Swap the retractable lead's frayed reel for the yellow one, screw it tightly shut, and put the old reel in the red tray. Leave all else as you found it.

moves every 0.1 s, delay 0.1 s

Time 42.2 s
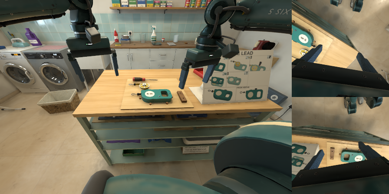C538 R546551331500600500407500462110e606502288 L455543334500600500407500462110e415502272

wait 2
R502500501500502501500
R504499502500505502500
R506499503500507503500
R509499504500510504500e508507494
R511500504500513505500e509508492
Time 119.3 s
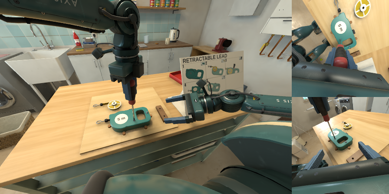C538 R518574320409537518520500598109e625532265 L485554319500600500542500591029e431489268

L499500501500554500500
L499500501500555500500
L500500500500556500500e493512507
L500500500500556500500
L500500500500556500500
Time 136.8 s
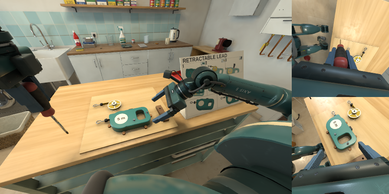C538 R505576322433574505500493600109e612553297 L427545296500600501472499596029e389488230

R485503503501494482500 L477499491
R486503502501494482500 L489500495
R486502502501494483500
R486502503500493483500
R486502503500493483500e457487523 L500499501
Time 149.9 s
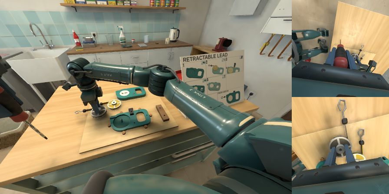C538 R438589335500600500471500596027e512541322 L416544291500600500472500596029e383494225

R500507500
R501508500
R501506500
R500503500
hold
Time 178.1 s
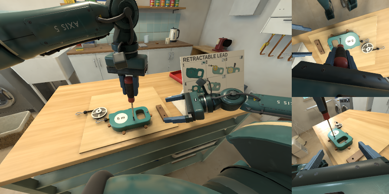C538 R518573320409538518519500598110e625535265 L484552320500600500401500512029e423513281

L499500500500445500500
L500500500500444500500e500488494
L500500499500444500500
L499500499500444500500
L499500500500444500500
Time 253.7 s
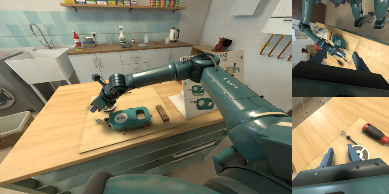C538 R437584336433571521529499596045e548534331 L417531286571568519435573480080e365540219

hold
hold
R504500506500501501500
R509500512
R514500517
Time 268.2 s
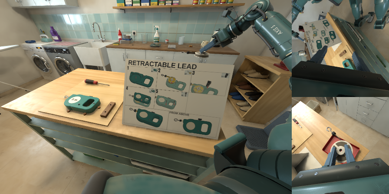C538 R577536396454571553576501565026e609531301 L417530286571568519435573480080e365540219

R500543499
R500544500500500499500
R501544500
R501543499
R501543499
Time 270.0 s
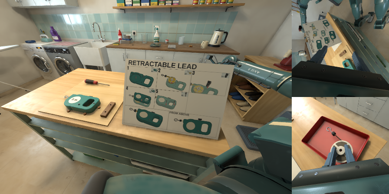C538 R577580396455572553576501565026e616541293 L417530286571568519435573480080e365540219

R503520498501498501500
R501520499
R501517500
R500511500
R500506500
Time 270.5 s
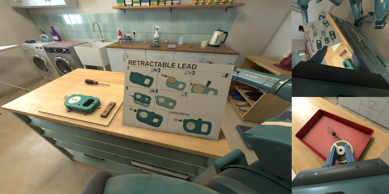C538 R578590395452570552574501567026e616543292 L417530286571568519435573480080e365540219

hold
hold
hold
R500500500500500500500
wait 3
R500501500500500500519
hold
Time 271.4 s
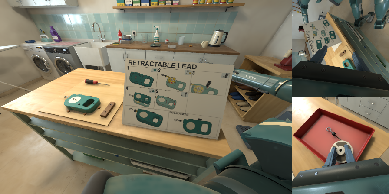C538 R578590395452570553574501567026e616543292 L417530286571568519435573480080e365540219

hold
hold
hold
hold
R500497500
R500491500499500500500
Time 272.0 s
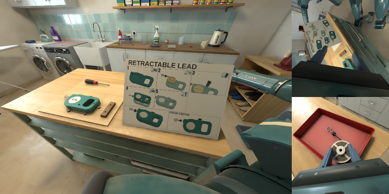C538 R578590395452570553574501567045e616543292 L417530286571568519435573480080e365540219

R499483499499500500524
R499474497
R498468493
R496464486
R495465480
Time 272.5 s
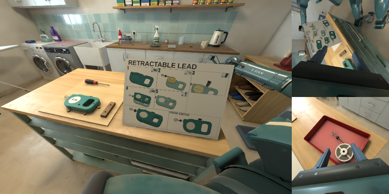C538 R577576391452570552574501567069e618541289 L417530286571568519435573480080e365540219

R495469479
R495475482
R496483487
R498489492
hold
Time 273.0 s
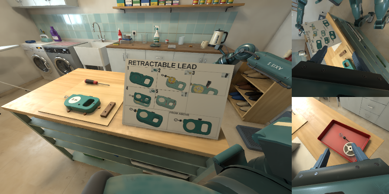C538 R575564383452570553574500567069e621541283 L417530286571568519435573480080e365540219

R499499499
hold
hold
hold
hold
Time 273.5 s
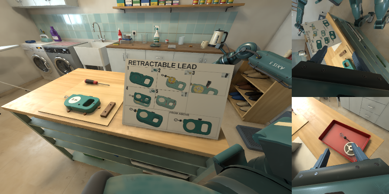C538 R575564383452570552574501567069e621541283 L417530286571568519435573480080e365540219

hold
hold
hold
hold
hold
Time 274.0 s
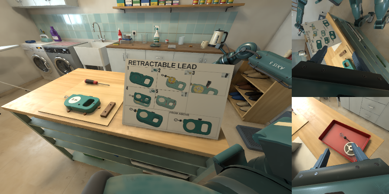C538 R575564383452570552574501567069e621541283 L417530286571568519435573480080e365540219

done
